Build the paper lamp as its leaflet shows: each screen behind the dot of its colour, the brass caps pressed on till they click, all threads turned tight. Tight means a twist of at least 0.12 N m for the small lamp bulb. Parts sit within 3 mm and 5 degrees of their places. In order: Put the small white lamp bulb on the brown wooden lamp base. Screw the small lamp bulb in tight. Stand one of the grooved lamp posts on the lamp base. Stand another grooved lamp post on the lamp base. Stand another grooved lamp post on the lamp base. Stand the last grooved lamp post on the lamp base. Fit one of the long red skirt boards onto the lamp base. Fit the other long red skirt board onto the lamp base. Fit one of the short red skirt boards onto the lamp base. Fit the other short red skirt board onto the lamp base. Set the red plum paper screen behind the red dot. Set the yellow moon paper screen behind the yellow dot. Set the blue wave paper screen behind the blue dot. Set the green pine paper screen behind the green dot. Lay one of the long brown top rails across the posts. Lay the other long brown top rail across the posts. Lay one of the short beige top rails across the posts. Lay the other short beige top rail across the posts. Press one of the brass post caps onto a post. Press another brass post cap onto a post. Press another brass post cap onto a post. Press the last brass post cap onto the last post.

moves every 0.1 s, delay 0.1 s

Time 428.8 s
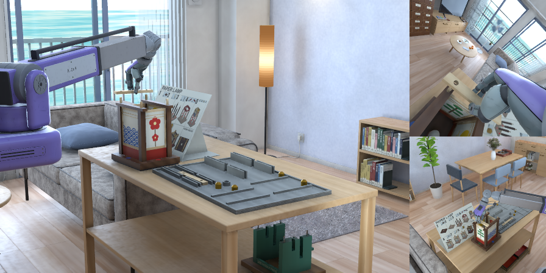C512 R424580868499600500438500578018t515529622i524563622m507563623r492529567l483531560e434532825

hold
hold
hold
hold
R500498498
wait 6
R499501498500499498500
R499503498500499497500
R499505498500500497500
R499504498500500497500
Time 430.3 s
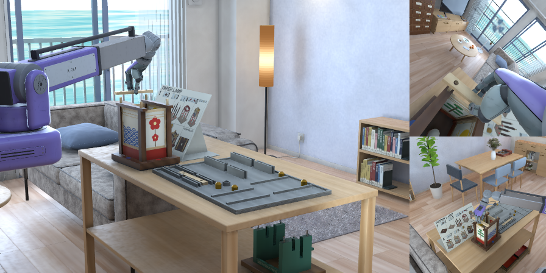C512 R424581867502600500437501578018t515529622i524563622m507563623r492529567l483531560e433532825

R499504498
R499503498
R500503499
R500502499
R500502499
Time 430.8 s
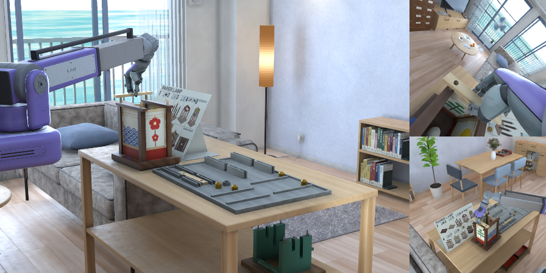C512 R424583867504600500437503578018t515529622i524563622m507562623r492529567l483531560e432534825

hold
hold
hold
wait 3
R500496499
R500493498
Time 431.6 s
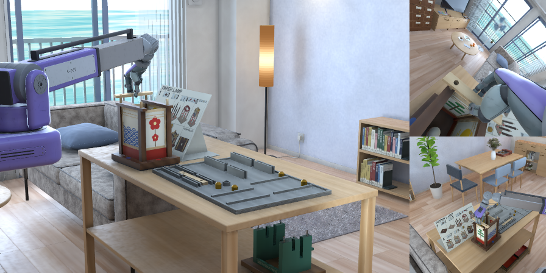C512 R424584867504600500437503578018t515529622i524563622m507562623r492529567l483531560e432535825

hold
R500496498
hold
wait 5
R499500500497501498500
R499502501495501496500
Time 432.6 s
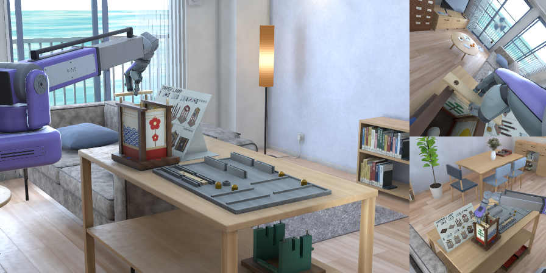C512 R424582867504600500437503578019t515529622i524563622m507563623r492529567l483531560e432533825

R498502501495501496500
R499502500498500498500
R499502499
R500503499
hold
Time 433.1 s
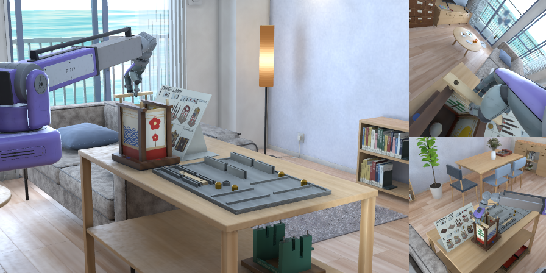C512 R424584868508599494438510578019t515529622i524563622m507563623r492529567l483531560e430533828

hold
hold
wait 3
R499505498500499500500
R499510498500498500500
R499512498
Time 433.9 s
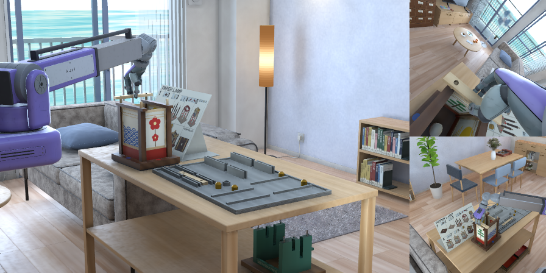C512 R423586868508599494438510578019t515529622i524563622m507563623r492529567l483531560e430534828

R500509499
R500506499
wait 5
Rt500504499i500499500m500498499r500500499
Rt500501500i500501500m500501500r500500501l500500501
Rt500499500r499500500l500500499
Rt500499500i500501500m500501500r500500499l500500499
